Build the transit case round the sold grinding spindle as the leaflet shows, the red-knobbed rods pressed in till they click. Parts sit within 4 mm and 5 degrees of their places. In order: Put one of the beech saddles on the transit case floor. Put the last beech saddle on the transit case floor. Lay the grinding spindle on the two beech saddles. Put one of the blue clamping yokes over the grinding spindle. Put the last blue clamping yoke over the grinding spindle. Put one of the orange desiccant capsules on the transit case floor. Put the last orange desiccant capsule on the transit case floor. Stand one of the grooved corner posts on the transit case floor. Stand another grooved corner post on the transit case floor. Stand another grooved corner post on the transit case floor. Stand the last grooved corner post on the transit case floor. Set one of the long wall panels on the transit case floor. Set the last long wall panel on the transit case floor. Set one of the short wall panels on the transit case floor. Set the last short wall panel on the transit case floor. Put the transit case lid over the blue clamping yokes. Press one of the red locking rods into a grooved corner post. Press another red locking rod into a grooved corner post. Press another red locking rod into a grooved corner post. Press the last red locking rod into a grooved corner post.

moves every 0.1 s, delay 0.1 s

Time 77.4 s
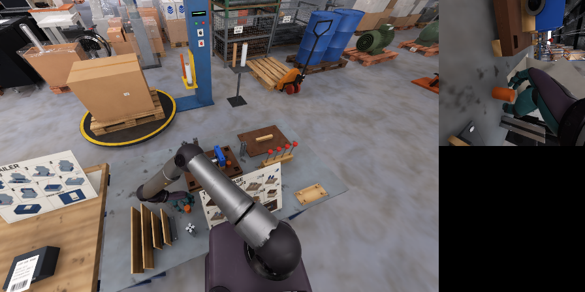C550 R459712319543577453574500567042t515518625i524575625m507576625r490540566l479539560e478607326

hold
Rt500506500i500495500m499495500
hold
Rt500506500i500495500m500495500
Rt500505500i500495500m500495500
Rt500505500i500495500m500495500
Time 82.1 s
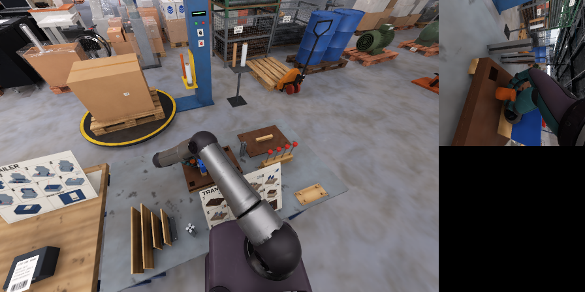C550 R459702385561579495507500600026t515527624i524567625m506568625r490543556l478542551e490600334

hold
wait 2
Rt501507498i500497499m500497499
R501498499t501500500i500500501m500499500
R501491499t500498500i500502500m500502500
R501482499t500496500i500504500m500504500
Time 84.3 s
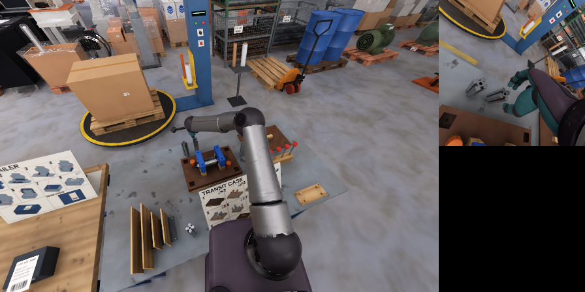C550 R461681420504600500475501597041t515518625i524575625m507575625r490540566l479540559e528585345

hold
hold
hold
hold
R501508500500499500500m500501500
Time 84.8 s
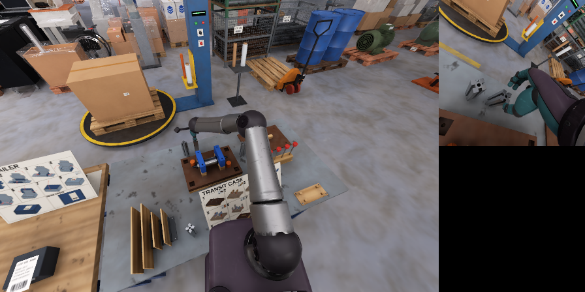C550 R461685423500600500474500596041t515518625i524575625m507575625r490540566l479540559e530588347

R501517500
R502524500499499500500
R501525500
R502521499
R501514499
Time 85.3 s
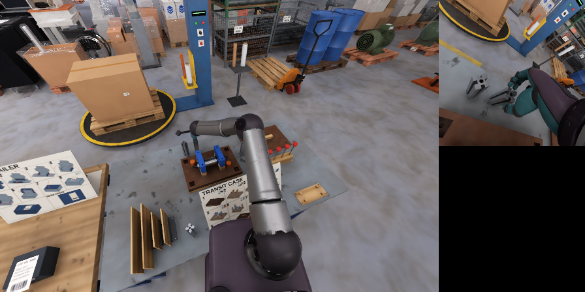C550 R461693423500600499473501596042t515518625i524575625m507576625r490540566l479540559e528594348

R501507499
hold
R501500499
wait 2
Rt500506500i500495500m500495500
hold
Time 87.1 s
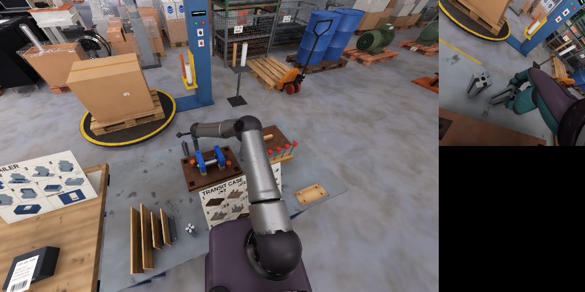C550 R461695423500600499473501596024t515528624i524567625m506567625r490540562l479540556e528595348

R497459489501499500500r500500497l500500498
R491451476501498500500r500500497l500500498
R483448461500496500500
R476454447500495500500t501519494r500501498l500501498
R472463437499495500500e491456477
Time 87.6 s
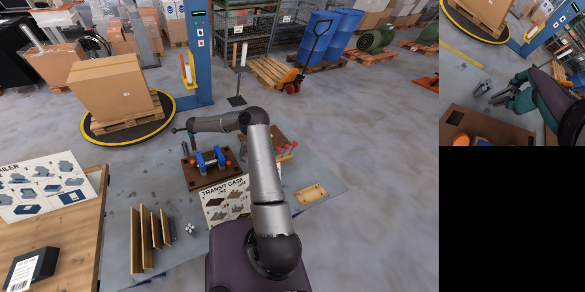C550 R457678415500600500470500595024t515528624i523567625m506567625r490540558l479541553e530583345

R472481437500495500500
R476502445499496500500i499489497r499501499l500501499
R484518460499497500500
R492525477
R497521489m499490496r500502499
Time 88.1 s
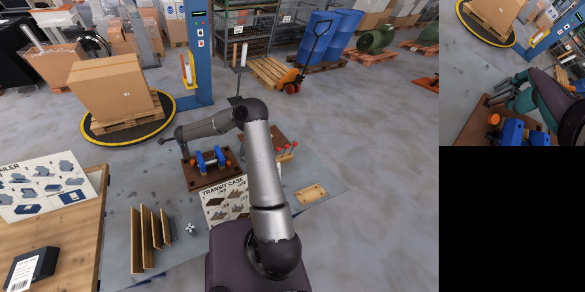C550 R447675393500600500464500593024t515528624i524567625m507567625r490541557l478542551e525570338

hold
hold
R501500498
hold
hold
R501501499502500500500
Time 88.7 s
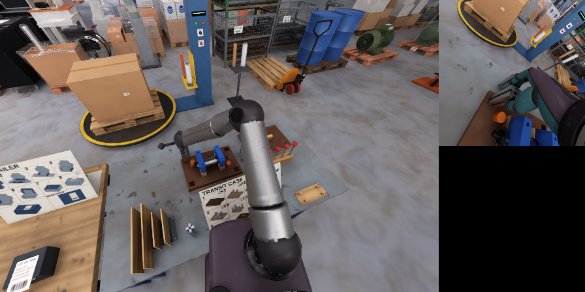C550 R447680391500600499464501593024t515528624i524566625m506567625r490543556l478542551e523572338

R501503499502501501500
R501504499502501501500
R501504500
R501504500
R501505499
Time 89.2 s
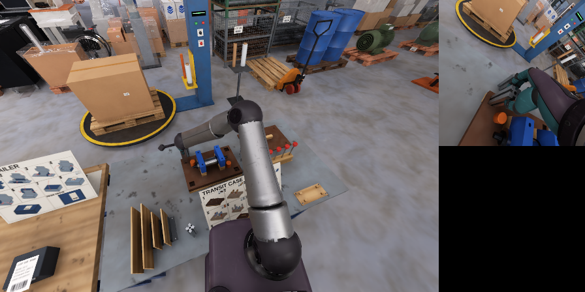C550 R447682392499600501465499594024t515528624i524566625m506567625r490543556l478542551e522573338

R501507499
R501508499
R501509499
R501509499
R501507499
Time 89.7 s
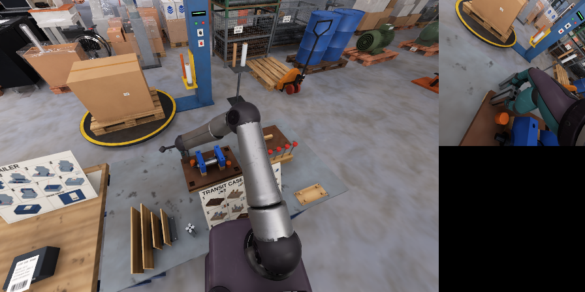C550 R447685392499600501465498594024t515528624i524566625m506567625r490543556l478542551e521575339

hold
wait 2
Rt501510498i499495499m500495499
R501498499t499500500i500499500m500499500
R501491499t500498500i500502500m500502500
R501481499t500496500i500504500m500504500
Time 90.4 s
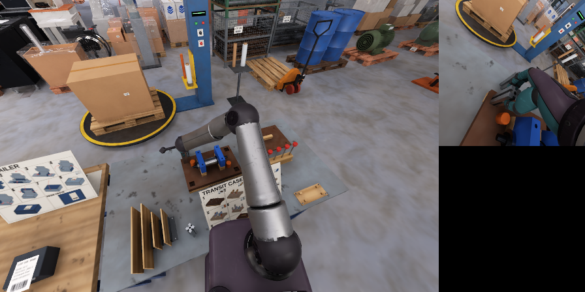C550 R447686392499600501465499594027t514525624i524567625m506568625r490543556l478542551e520575340

R501465501501503500500t501490500i500511500m500511500r500499502l500499501
R501456505500507500500t501487500i500513500m500513500r500497503l501498505
R499460515500516500500t500491500i500509500m500509500r500498506l500499503
R497472525499525500500t500496500r500499504l500498505
R495489531499531500500l500499504
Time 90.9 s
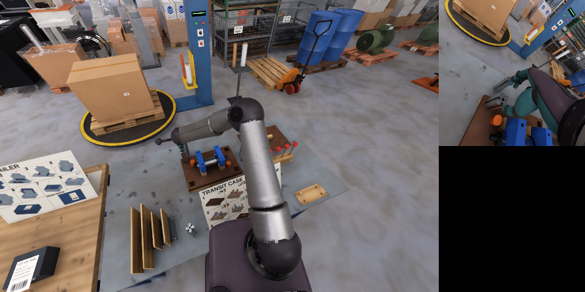C550 R446673395499600502476498597052t515513624i524581625m506581625r490540561l478540555e522570337

R495501533499534500500r500500502l501499504
R496512533500535500500r500500502
R497519533500535500500r500500502
R497523530500532500500r500500502
R497525525500527500500r500500502
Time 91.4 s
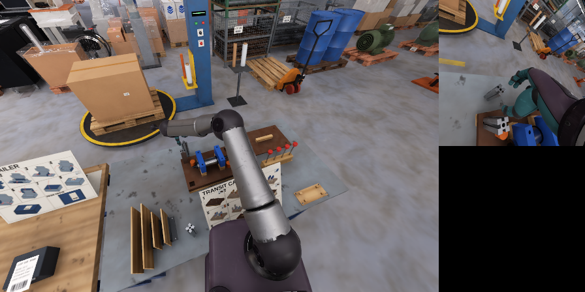C550 R444677410500600500528500596053t515513624i524581625m506581625r490540564l479539559e506585339

R499525517500519500500
R500522510500512500500
R501515504
hold
hold
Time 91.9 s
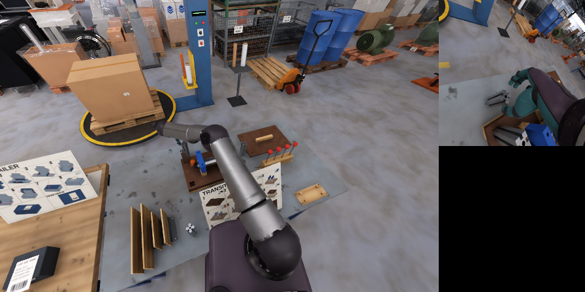C550 R444685415500600500545500589053t515513624i524581625m506581625r490540566l479539559e499597340

hold
R501499499
hold
R501503499t500505500i500495500m500495500
R501511499
R501519499501499500500t500505500i500495500m500495500
R501524499t500504500i500495500m500495500
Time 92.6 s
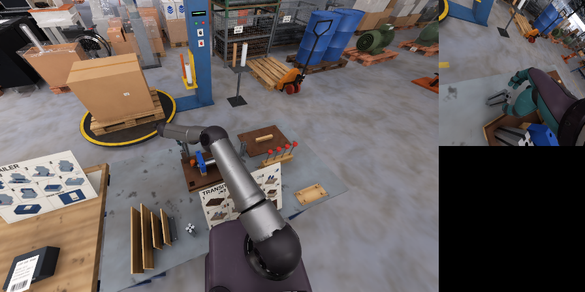C550 R443687415500600500545500589045t515517625i524577626m506577625r490540566l479539559e499599340

R501522499t500504500i500495500m500495500
R502517499500500500500t500504500i500494500m500495500
R502510499t500504500i500494500m500495500
Rt500505500i500494500m500495500
R501501499t500505500i500494500m500495500
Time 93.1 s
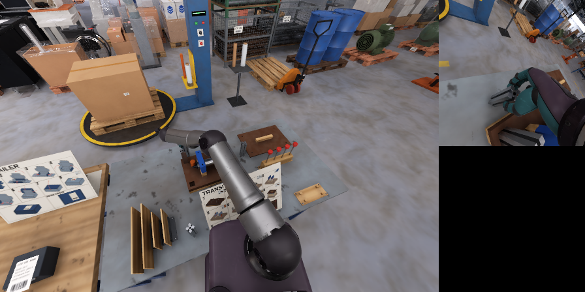C550 R444695415500600500544500590029t515523625i524567626m506568625r490540566l479539559e498605340

Rt500505500i500494500m500495500
Rt500500499i500499500m500497500
Rt501509498i499496499m500497499
Rt501517495i499493497m500494497r500500497l500500498
Rt502523494i498489497m500492496l501500497
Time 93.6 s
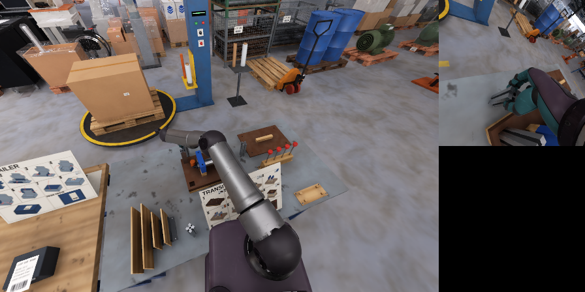C550 R443695415500600500544500590025t515525624i524565626m506565625r490540565l479539559e497605340

R501494499t502521494r500500497
R502484499m499491496r500500497l501501497
R503470498i499488496r500500497
R505456497500499500500r500500497l500500498
R510444494500497500500r500501497l500500498
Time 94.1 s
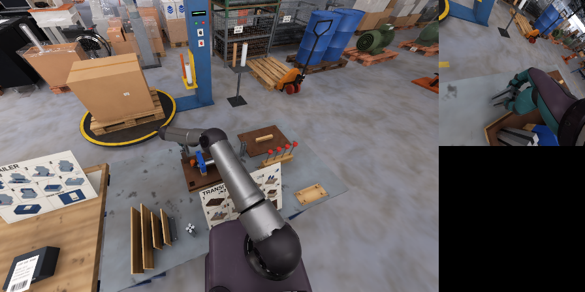C550 R444688415500600501544500590024t515526624i524564626m506565625r490540560l479540554e499599340

R517434491500495500500
R527430488500493500500i498489497r500501498l500501498
R536430484500491500500
R545436480499488500500e551433482
R552442476499486500500r499501499l500501499e556435476
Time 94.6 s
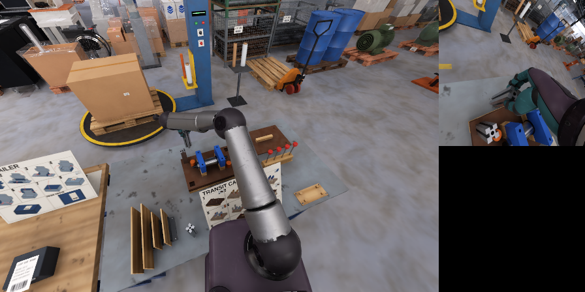C550 R453664411500600501536499593024t515526624i524565626m506565625r490541557l479541552e511579338

R558451473499484500500
R563459471500483500500
R567467470500482499500r500501499
R569475469500481499500
R570484468499481500500
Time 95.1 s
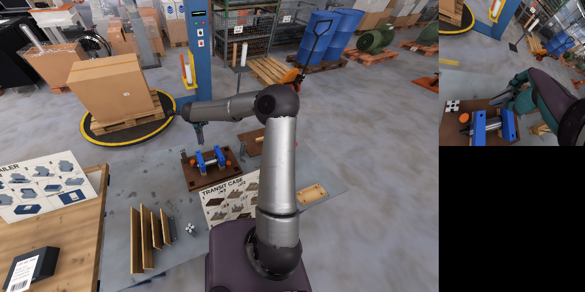C550 R477645401500600501513499599024t515526624i524565626m506565625r490542556l478542551e536554326

R572493467499481500500
R572502467499481500500
R571511468500481500500
R568522469500481500500
R564533471500482500500
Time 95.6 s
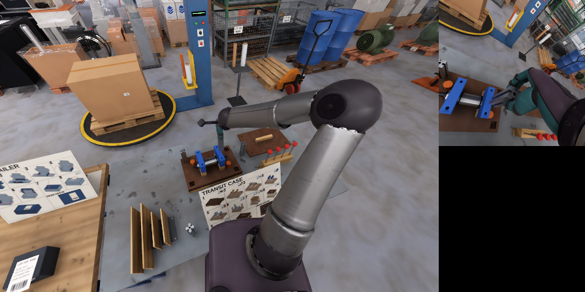C550 R506645388500600501486499599024t515526624i524565626m506565625r490543556l478542551e557542307

R555540475500485500500
R541541481500489500500
R529541485499492500500e517513513
R521541488499494500500e537527518
R517544491499496500500e558544523
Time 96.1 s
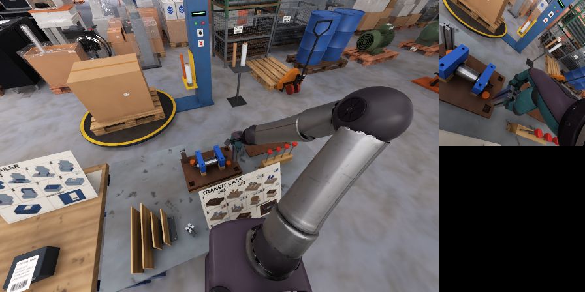C550 R525661380500600501468500595024t515526624i524565626m506565625r490543556l478542551e567543304

R513546493500497500500
R508541496
R503533498501499500500
R500519499
R500509499
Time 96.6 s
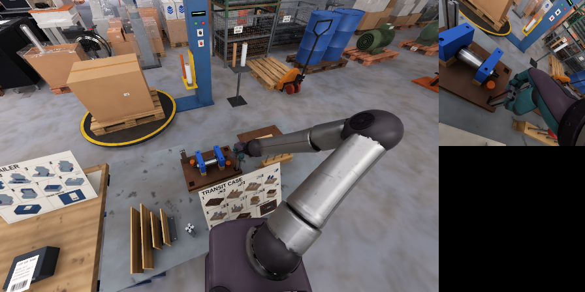C550 R529678378500600500464500593024t515526624i524565626m506565625r490543556l478542551e587561313

hold
hold
hold
R500500500500499501500
R499501500499499503500
R499502500499498503500
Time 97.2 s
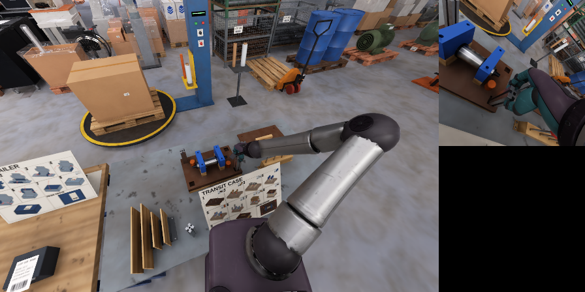C550 R529680378499600500464500593024t515526624i524565626m506565625r490543556l478542551e590565314

R499502500499499503500
R500502500i498488496m500492497r500501500
R500502500
R500503499
R500505499
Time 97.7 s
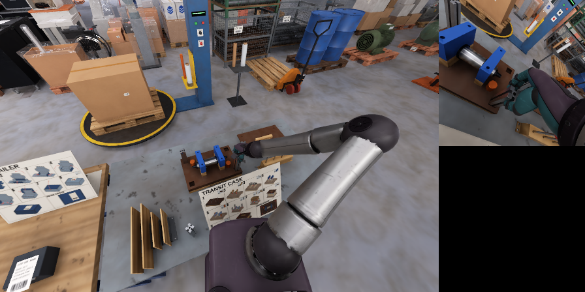C550 R529681378497600499463500593024t515526624i523565626m506565625r490543556l478542551e591566315

R500507499
R500509499
R500510499
R500510499
R500507499
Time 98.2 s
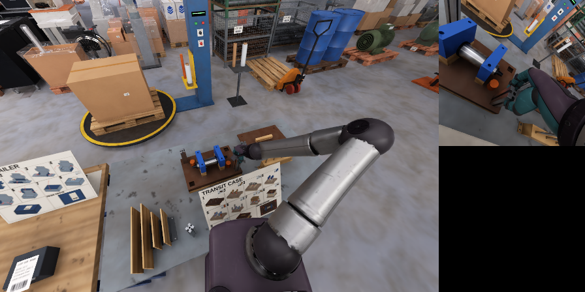C550 R529685378497600499463500593024t515526624i523565626m506565625r490543556l478542551e593570316

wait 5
R499500499
hold
hold
hold
Rt500510498i499494498m500496499
R500498499t501500500i500499500m500499500e500499499
R500491499t500498500i500502500m500502500e496491497
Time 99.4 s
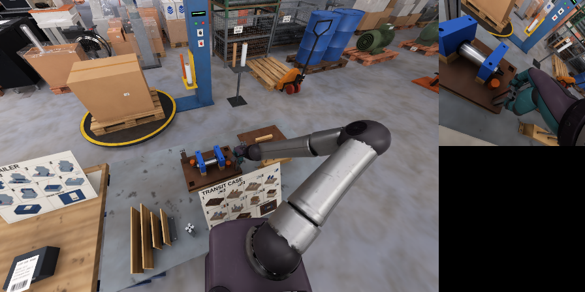C550 R529686378497600499463500593024t515526624i523565626m506565625r490543556l478542551e594572317

R500483499t500496500i500504500m500504500e489480493
R501470502t500491500i500513500m500511500r500499502l500499501e477463488
R503463506500501499500t500487500i500515500m500514500r500500504l500499504e463452486
R505466514500502499500t500492500r500499504l500499503e457454490
R507475521500504499500i500504500r500497504l501499505
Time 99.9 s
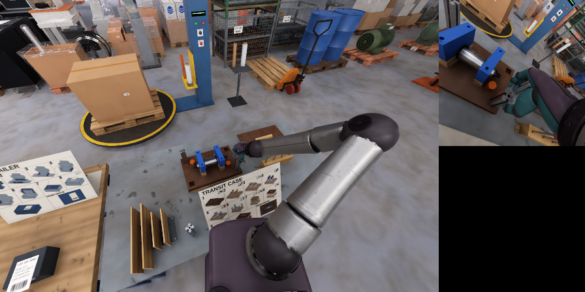C550 R529679379497600499463500593046t515516625i523577626m506576625r490543558l478541553e588563314

R509483526500505500500r500497504
R511486528500505500500r500499505l501499504e435472508
R513489534501506499500l500500502e422477514
R515491541502507499500r500500502e422488519
R517496548502508498500r500500501l500500501e436503524
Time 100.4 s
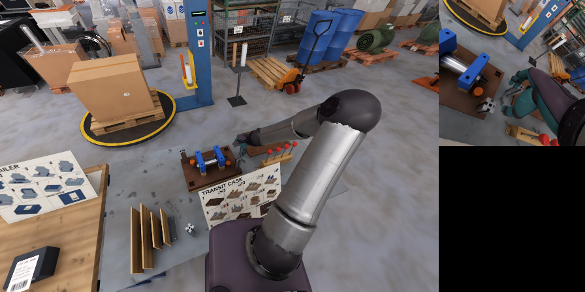C550 R533671391498600499470501595054t515512624i523581626m506581625r490540565l479539559e558548317

R520506552501509498500
R521518552501509498500
R518529544500507498500
R513534532501505499500
R508531518501503499500
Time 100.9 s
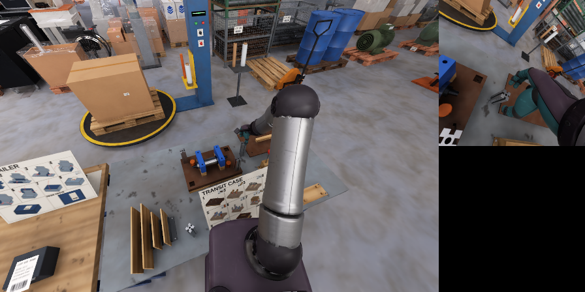C550 R540675410499600500480500598054t515512624i523581626m506581625r490540566l479539560e546556327

R505525508
R503515502
R501507500500501500500
hold
R500500499
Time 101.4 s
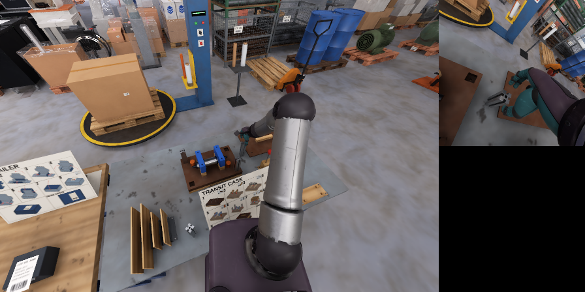C550 R542685415500600500483500599054t515512624i523581626m506581625r490540566l479539560e551564333

hold
Rt500501500i500499499m500499500
R501505498t500505500i500495499m500495500
R502514498
R502521498t500505500i500495500m500495500
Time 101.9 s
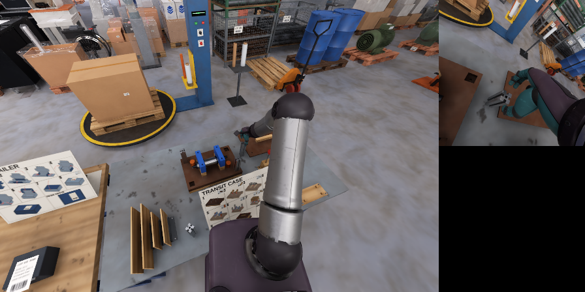C550 R542685415500600500483500599051t515514624i523579625m506579625r490540566l479539560e551564334

R502525499t500504500i500496500m500495500
R501522499t500504500i500496500m500495500
R501516499t500504500i500496500m500495500e533522503
R500509499t500504500i500496500m500495500e522515501
Rt500504500i500496500m500495500e513509500
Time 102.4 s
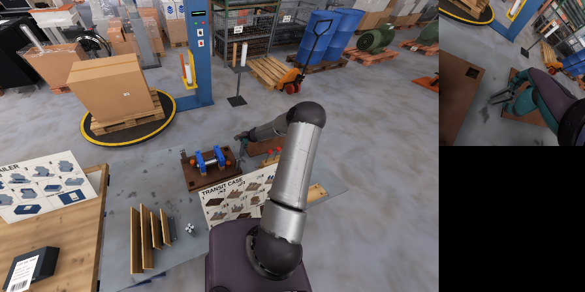C550 R542694415500600500483500599036t515521624i523572625m506571625r490540566l479539560e565573336

R500501499t500504500i500496500m500495500e504504500
Rt500505500i500496500m500495500e500501501
Rt500501500i500496500m501500500
Ri500496501
Rt500504499i500501500m500498499
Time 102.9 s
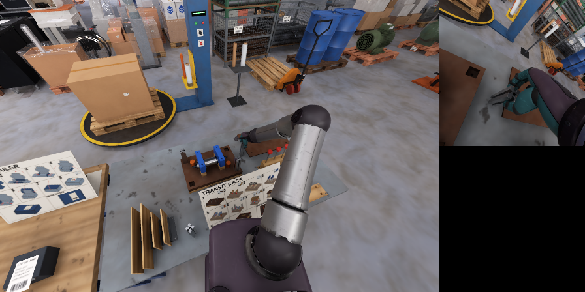C550 R542695415500600500483500599027t515524625i523566625m506566626r490540566l479539560e568575336

Rt501512497i500498499m499494498r500500499l500500499
R500495499t501519495i499493497m499490497r500500497l501500497
R499488498t502521494i499490497m500489496
R494477499500499500500m500489496r500500497l501500497
R487467499500497500500r500500497
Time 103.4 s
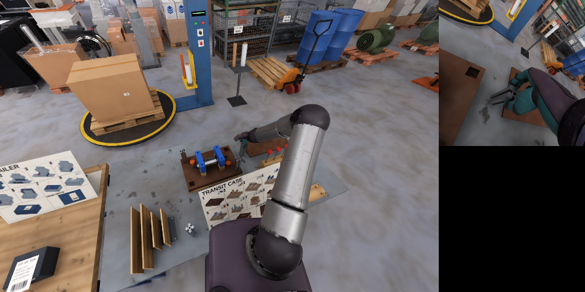C550 R542694415500600500483500599024t515527624i524566625m506566625r490540564l479539557e567573336

R474457501501495500500r500500497l500500498
R463452502501493500500r500500497l500500498
R453454503500491500500
R446461503500489499500r500501497l500501498
R447478503499489499500
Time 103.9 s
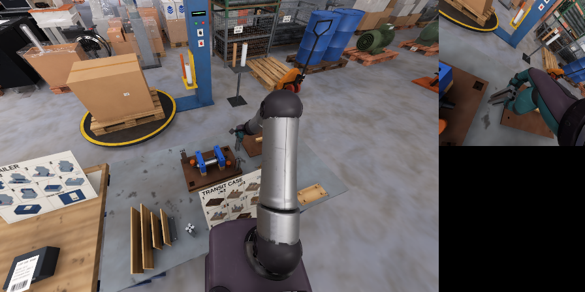C550 R532679416500600501476499597024t515527624i524566625m507566625r490540559l479539554e539560332

R455499502500491500500
R470515501500494500500r499501499l500501498
R484521501e500515512
R495517500
Rt501519495r500502499
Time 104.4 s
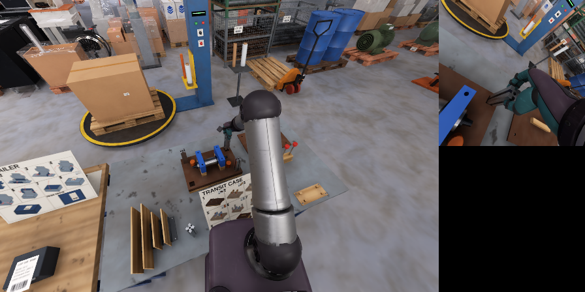C550 R514678417500600500465500594024t515527624i524566625m507566625r490541557l478541551e528562332

hold
hold
hold
R501501500
R501502500500501499500
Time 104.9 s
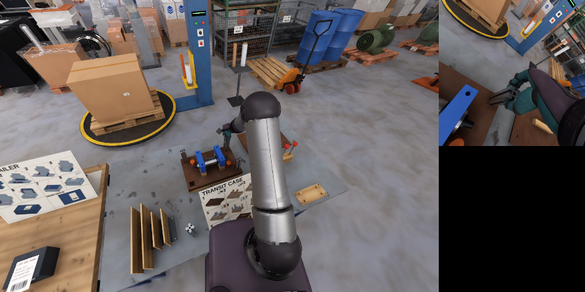C550 R514680417500600500464500593024t515527624i524566625m507566625r490543556l478541551e529563333

R501503500
R500503500
R501503499
R501505499
R501507499
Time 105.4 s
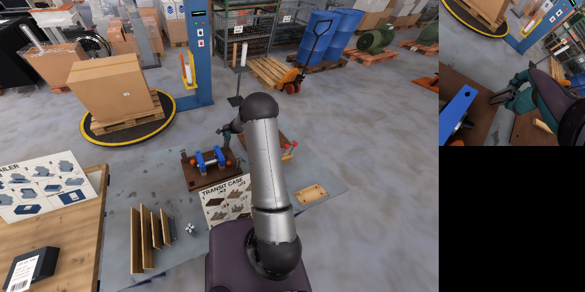C550 R514681418501600500465500594024t515527624i524566625m507566625r490543556l478541551e528564334

R501509499
R501510499
R501510499
hold
R501503499
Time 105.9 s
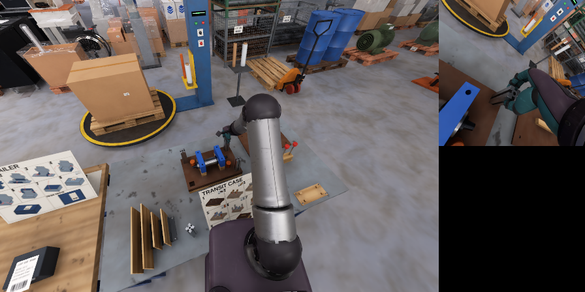C550 R514686418501600500465500594024t515527624i524566625m507566625r490543556l478541551e531566336

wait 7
R502499499t500510498i499495499m500494498
R502498499t499500500i500499500m500499500
R502492499t500498500i500502500m500502500
R501485498t500497500i500504500m500504500
R500475498t500491500i500511500m500512500r500499502l500499501
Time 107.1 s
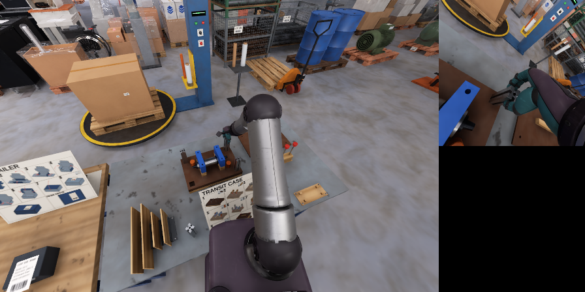C550 R515685418501600500465500594028t515524625i524567625m507567626r490543556l478541551e531565335

R500468498t500487499i500514500m500514499r500500504l500498505
R500466499t500491499i500510500r500499503l500499504
R501469499t500496500m500504500r500498506
R501479499r500498505l501500502
R501488499r500499505
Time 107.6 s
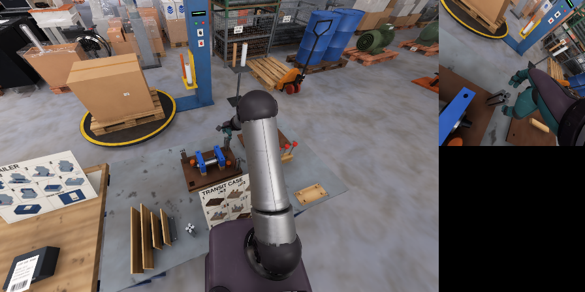C550 R514674418501600500465500594054t515513624i524581625m507582625r490541561l478540555e526560330

Rr500500502l500500502
Rr500500502l500500502
Rr500500501
Rl500500502
B500496500
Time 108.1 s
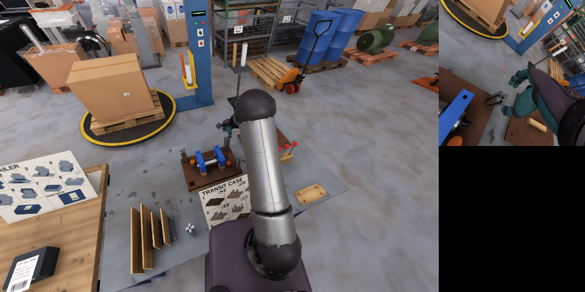C550 R514671418501600500465500594054t515512624i524581625m507581626r490540566l478540558e524559329

B501486500
B502470500
B503456500
Rl501499500 B504446500
B504443500
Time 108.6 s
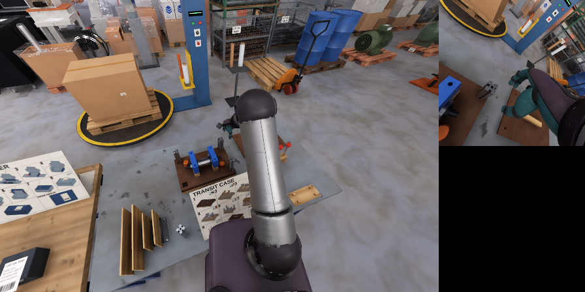C550 R515671418501600500465500594054t515512624i524581625m507581626r490540566l478540559e522559328

B504445500
B503452500
B502463500
B501478500
hold
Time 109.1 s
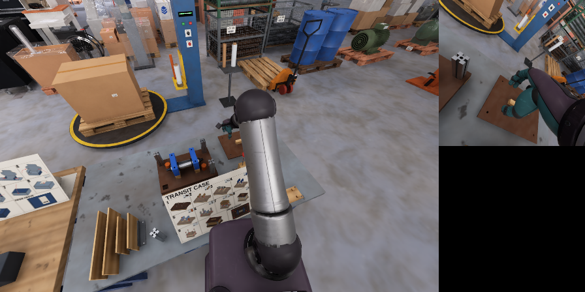C550 R514671418501600500465500594054t515512624i524581625m507581626r490540566l479539559e521559328

hold
hold
hold
hold
R503499499
